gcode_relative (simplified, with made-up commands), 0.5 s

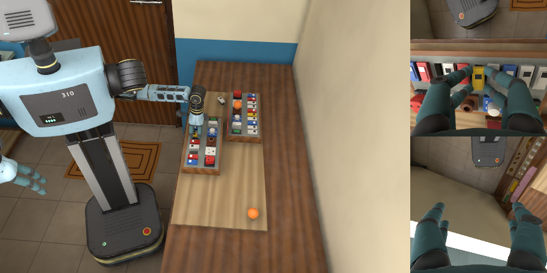R 379 -130 427, 0 0 -100, 0 100 0, 112, tips 19 -66 131, 19 66 131, -19 66 131, -19 -66 131. L 33 466 79, 9 -8 -99, -91 39 -11, 15, tips 19 15 129, 19 -16 131, -19 -16 131, -19 15 130. Base. Camera 926 226 1132, -62 20 -76, 30 95 0

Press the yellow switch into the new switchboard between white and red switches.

T1 G91 G1 X0.1 Y-0.3 Z-0.1
T2 G91 G1 X2.6 Y-3.9 Z-3.1 A5.0 B3.2 C0.3 S0.0
T2 M100 (thumb) 0.1 0.6 2.1
T2 M100 (middle) 0.0 0.9 0.0
